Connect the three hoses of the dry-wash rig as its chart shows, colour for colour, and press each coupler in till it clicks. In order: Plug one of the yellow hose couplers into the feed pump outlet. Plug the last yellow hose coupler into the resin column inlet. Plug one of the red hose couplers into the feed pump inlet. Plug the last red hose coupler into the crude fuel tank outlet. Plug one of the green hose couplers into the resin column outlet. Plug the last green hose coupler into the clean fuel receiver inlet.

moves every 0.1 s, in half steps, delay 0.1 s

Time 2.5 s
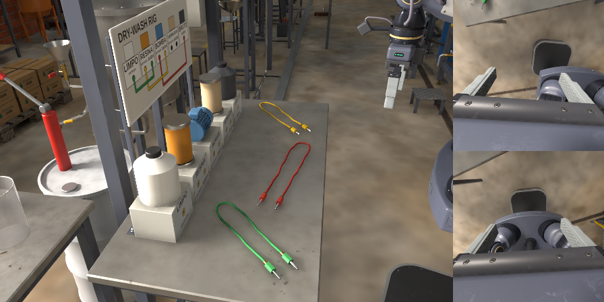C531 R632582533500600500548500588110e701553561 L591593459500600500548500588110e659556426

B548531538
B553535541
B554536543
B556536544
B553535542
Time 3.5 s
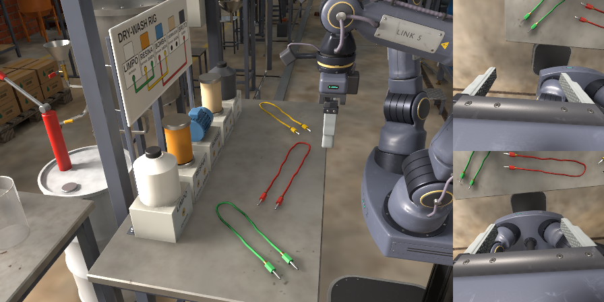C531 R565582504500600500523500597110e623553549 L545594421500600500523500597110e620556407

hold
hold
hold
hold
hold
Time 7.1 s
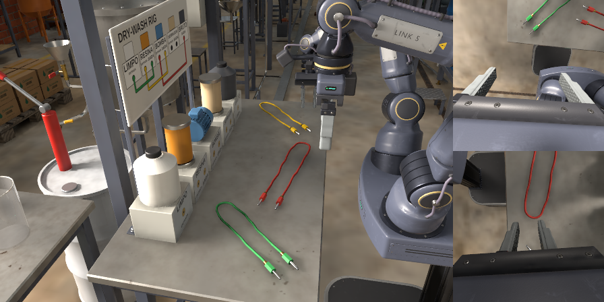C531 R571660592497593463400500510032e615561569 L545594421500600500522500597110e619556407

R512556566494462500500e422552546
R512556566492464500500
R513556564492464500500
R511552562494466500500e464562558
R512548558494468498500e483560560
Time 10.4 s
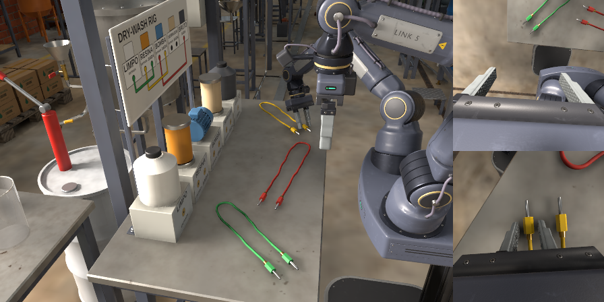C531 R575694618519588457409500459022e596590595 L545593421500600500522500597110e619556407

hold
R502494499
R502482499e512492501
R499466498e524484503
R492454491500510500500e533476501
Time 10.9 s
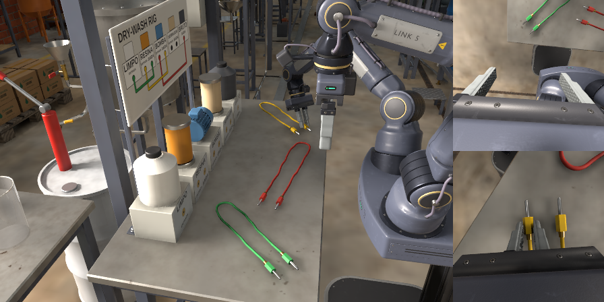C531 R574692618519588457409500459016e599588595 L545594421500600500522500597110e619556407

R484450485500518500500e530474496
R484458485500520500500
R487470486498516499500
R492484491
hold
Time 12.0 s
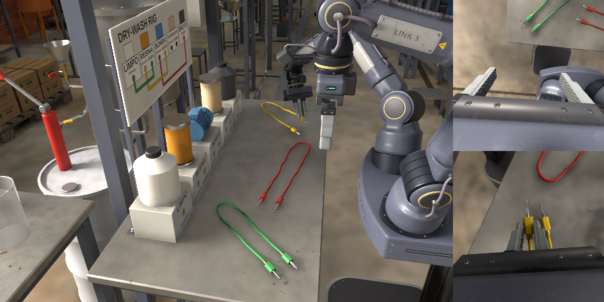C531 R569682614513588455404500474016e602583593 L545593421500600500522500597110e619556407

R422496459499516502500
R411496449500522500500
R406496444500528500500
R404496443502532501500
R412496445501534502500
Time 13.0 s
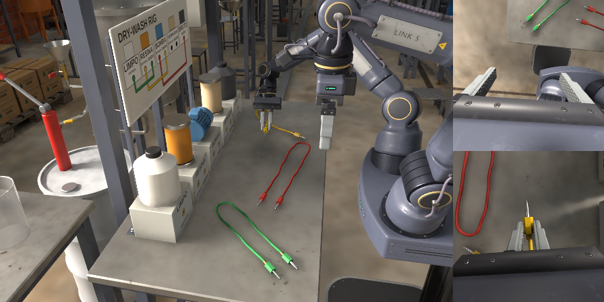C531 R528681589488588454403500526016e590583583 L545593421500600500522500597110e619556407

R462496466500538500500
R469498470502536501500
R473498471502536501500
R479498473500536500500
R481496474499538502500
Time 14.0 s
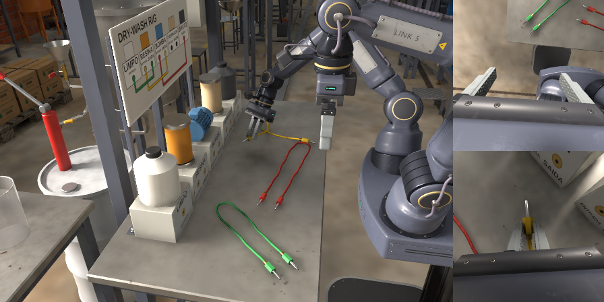C531 R514680575461588472441500581016e590574571 L545594421500600500522500597110e619556407

R492498479500538500500
R490496478500536500500
R490496478500536500500
R492498479500536500500
R491500481500536500500
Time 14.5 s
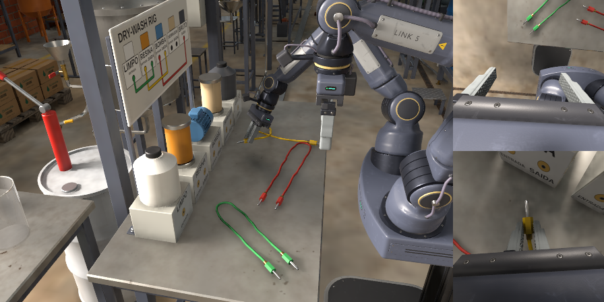C531 R511680570455588485469500595016e589571564 L545594421500600500522500597110e619556407

R490500483501536498500
R488500484501536498500
R485500487502532501500
R482502491502532501500
R478502496500530500500
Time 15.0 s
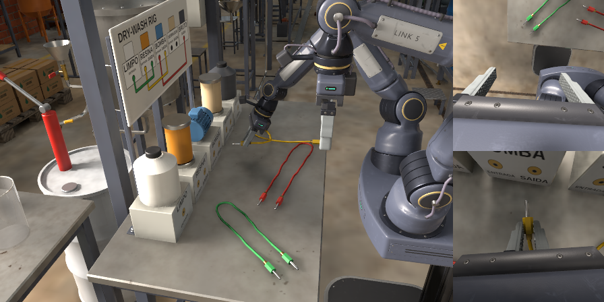C531 R508681565453588500500500600016e584569549 L545594421500600500522500597110e619556407

R474504497500528500500
R474506503500522500500
R476504505499516502500e474522459
R488502507499510502500e484514477
R498500501e495506490
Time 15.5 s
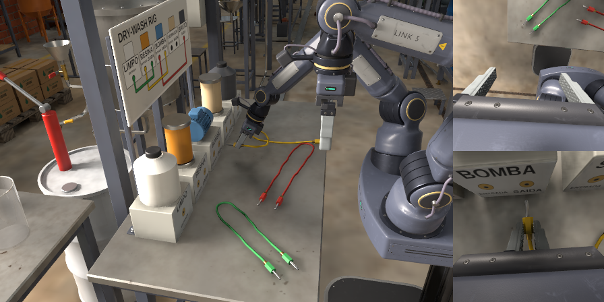C531 R500682565454588511523500597016e576574533 L545594421500600500522500597110e619556407

Re498502499
hold
hold
hold
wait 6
R491500504
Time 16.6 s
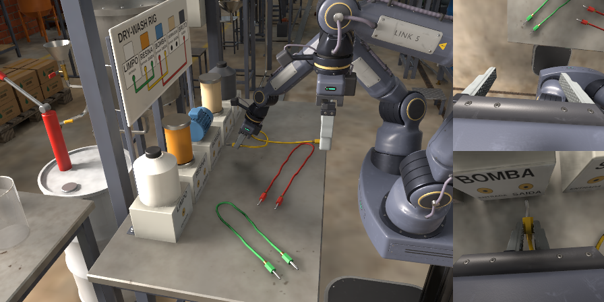C531 R500682565454588511524500597016e576574533 L545594421500600500522500597110e619556407

R479500508
R474500509
R479500507
R481498507
R482498505
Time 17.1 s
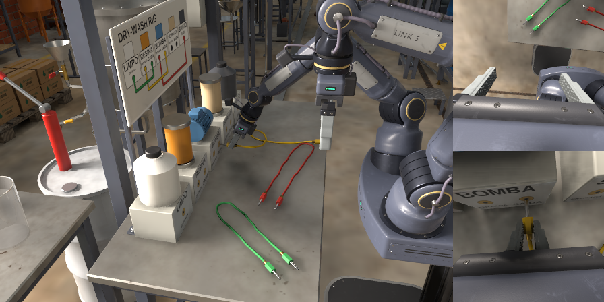C531 R494683567454588511524500597016e573578533 L545594421500600500522500597110e619556407

R479498507
R477498506
R475500507
R473500507
R473498509
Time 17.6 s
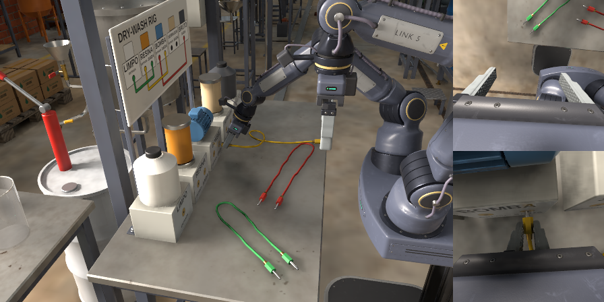C531 R490683568455589511524500597016e570581532 L545593421500600500523500597110e619556407

R468498510
hold
hold
hold
R493498504503500505515
R500498500503500505516
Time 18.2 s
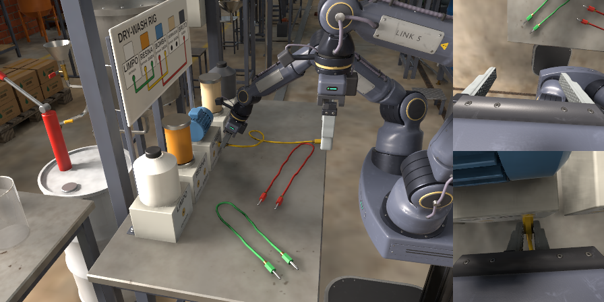C531 R488682568456589511524500597016e568583532 L545593421500600500523500597110e619556407

hold
hold
R502498501
R506494500
R511480499
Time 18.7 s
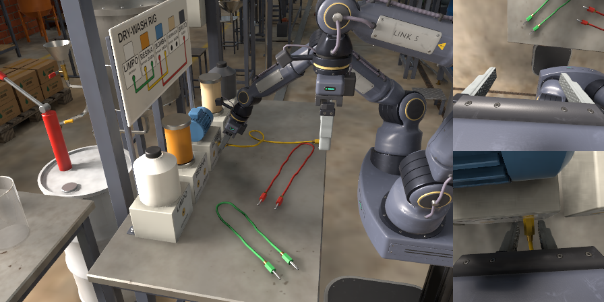C531 R487682568454588512524500597032e569582532 L545594421500600500522500597110e619556407

R518466497500498500500
R530462496500488500500
R538468498500476500500
R539476503500466500500
R538486505500462500500
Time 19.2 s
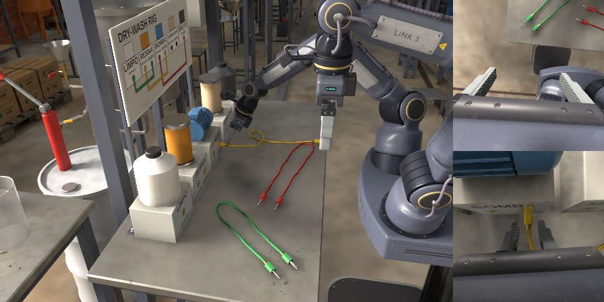C531 R493676568453588508516499599032e575575535 L545594421500600500522500597110e619556407

R536492504500462500500
R537492502498462499500
R537492502498462499500e529490552
R539494503500460500500
R537496502500460500500
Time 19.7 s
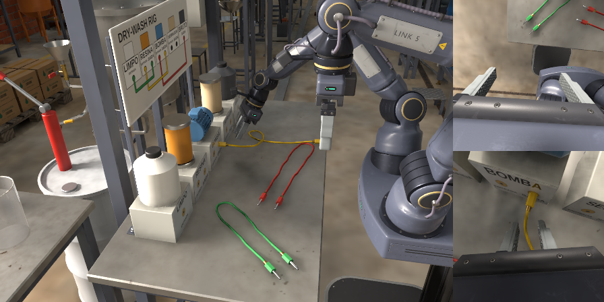C531 R503673569454588490477500597032e586569554 L545594421500600500522500597110e619556407

R538496505500460500500
R538498505500462500500
R539500503500462500500
R539500503500462500500
R539500503498462499500
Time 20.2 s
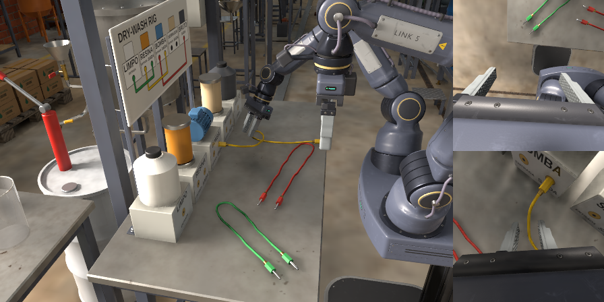C531 R513673570460588474444499583032e592569565 L545594421500600500522500597110e619556407

R540500505498462499500
R540502505500462500500
R541502503500460500500
R541502503501460498500e501506513
R540504505501462498500e499506510
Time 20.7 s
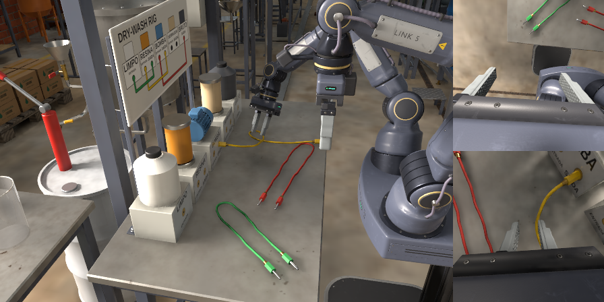C531 R523673571472588462419500558032e594571571 L545594421500600500522500597110e619556407

R538504505500462500500e499506512
R540504505500462500500
R540504505500462500500
R542504506500462500500
R540504505500462500500
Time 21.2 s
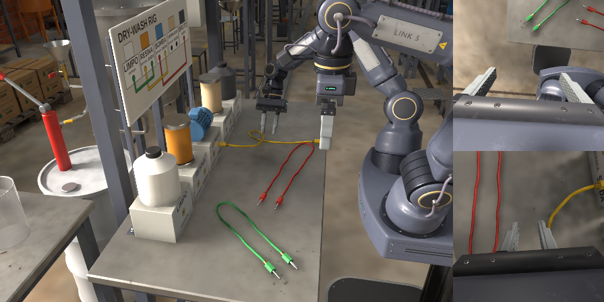C531 R533675573487588455403500526032e595572574 L545594421500600500522500597110e619556407

R540504505500462500500
R542504506500460500500
R541504508501462498500
R541504508501462498500
R541506508500460500500
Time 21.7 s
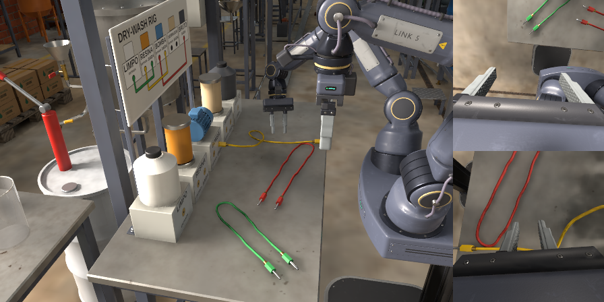C531 R543676575504588454400500492032e595573576 L545593421500600500522500597110e619556407

R541506508500460500500
R541504508500462500500
R539504509500462500500
R539504509500462500500
R541506510500462500500e497500495
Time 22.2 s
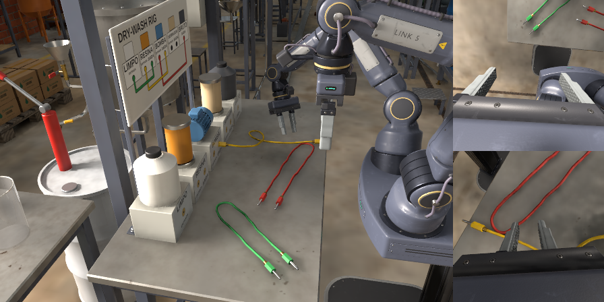C531 R554678577520588458410500457032e596574578 L545593421500600500522500597110e619556407

R541506510500462500500
R541504510501462498500
R539504509500462500500
R541506510500460500500
R538506511500462500500e512498510
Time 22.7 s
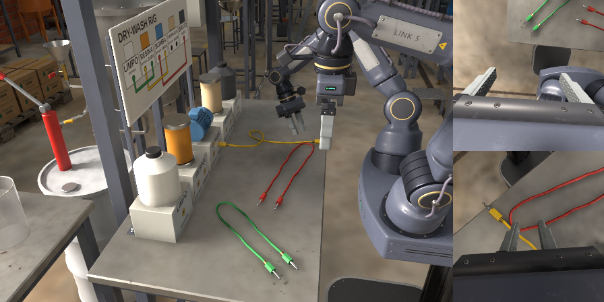C531 R564679580533588467430500428032e596573577 L545593421500600500522500597110e619556407

R538504511500462500500e522502519
R538504513500462500500e526502524
R538504511500460500500e525502522
R538506511500460500500e530504527
R538506511500462500500e537512538
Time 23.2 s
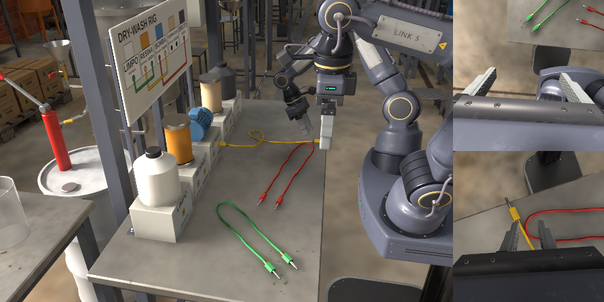C531 R573681583542588479457500410032e601573581 L545593421500600500523500597110e619556407

R538504511500464500500e543518546
R535504510502466501500e542520543
R527504508502472501500e534520535
R517502505500482500500e522516525
R508500502500492500500e511508513
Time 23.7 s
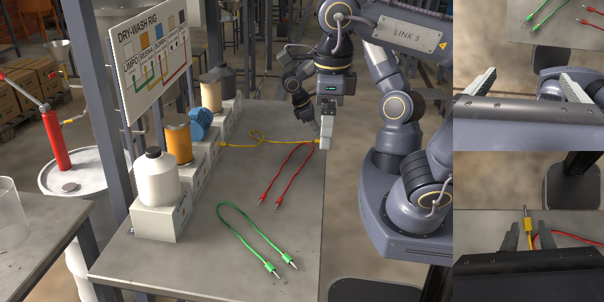C531 R582682586546588495489500401032e612578592 L545594421500600500522500597110e619556407

hold
hold
R502514499
R502530501500498500500
R502540501
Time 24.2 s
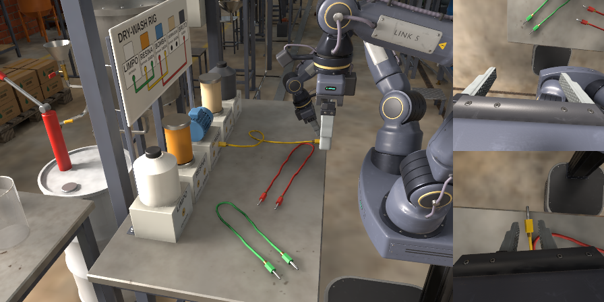C531 R582684586547588496491500400032e612579593 L545594421500600500522500597110e619556407

R500540500
R502536501500500500500
R502528501
R502514499
hold
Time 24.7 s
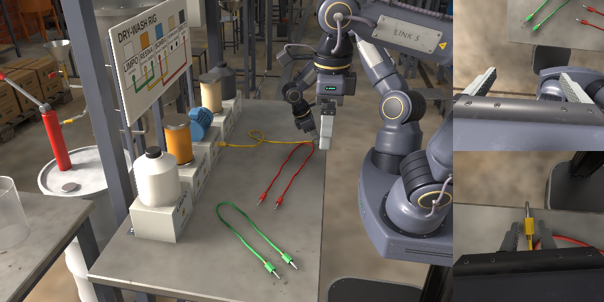C531 R582694586547588496492500400032e608585597 L545593421500600500522500597110e619556407

hold
R500498500500500500468
hold
hold
R502498499
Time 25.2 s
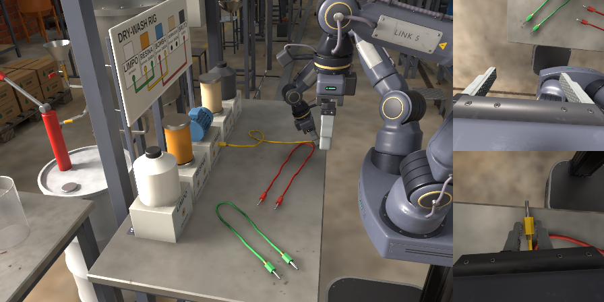C531 R582694586547588496492500400017e607585597 L545593421500600500522500597110e619556407

hold
hold
R502496499
R502484499
R499468498500502500500
R492454491500510500500
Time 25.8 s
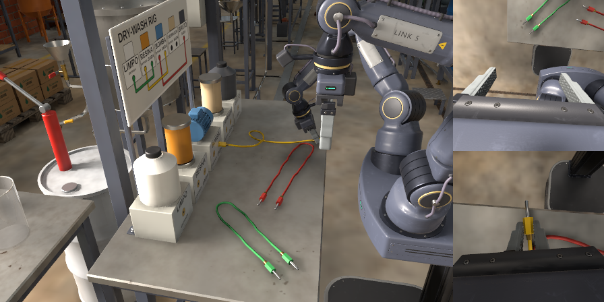C531 R582691586547588496491500400016e609583596 L545593421500600500522500597110e619556407

R486450483500518500500
R485458481500520500500
R490472485500516500500
R496486493
R499494498
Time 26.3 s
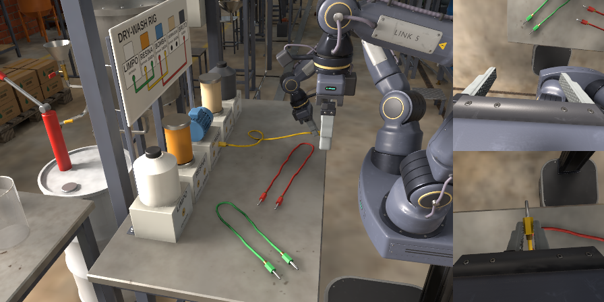C531 R579682583546588490478500402016e611579593 L545594421500600500522500597110e619556407

hold
hold
hold
hold
hold
R504500501
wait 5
R496498493500506500500
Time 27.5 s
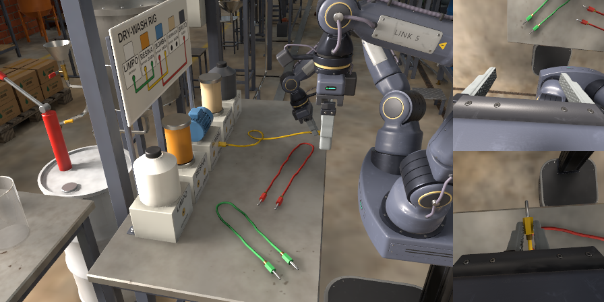C531 R579682583546588490478500402016e611579593 L545593421500600500522500597110e619556407

R488498484500514500500
R478498475500524500500
R472498467500532500500
R467498461499536502500
R464498458499538502500
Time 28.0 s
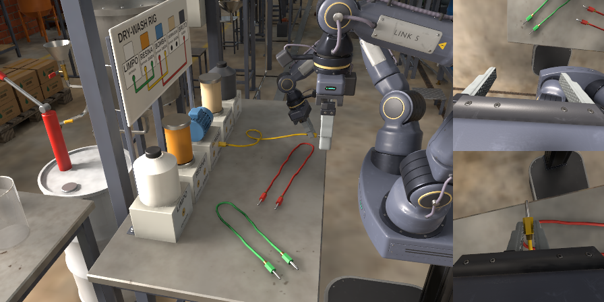C531 R574682577544588481460500408016e609580593 L545594421500600500522500597110e619556407

R462498458500538500500
R464498460500538500500
R464498458500538500500
R464498458500538500500
R462498460499538502500
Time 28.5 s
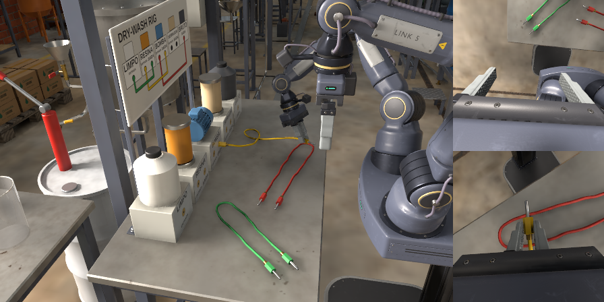C531 R564682566535588468431500427016e605581592 L545593421500600500522500597110e619556407

R462498460499540502500
R462498460500540500500
R464498460500538500500
R463496462501538502500
R463496462499538502500
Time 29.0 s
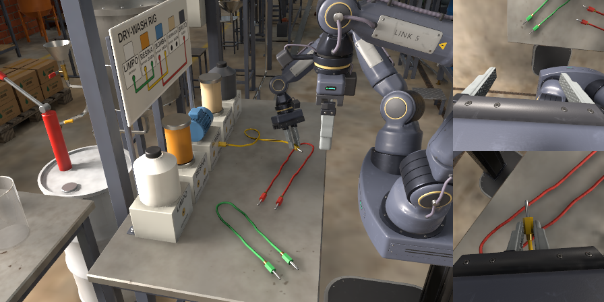C531 R552681555519588457409500459016e602581590 L545594421500600500522500597110e619556407

R462498460500538500500
R461498462500538500500
R461498462500538500500
R463498462500538500500
R461498462499538502500
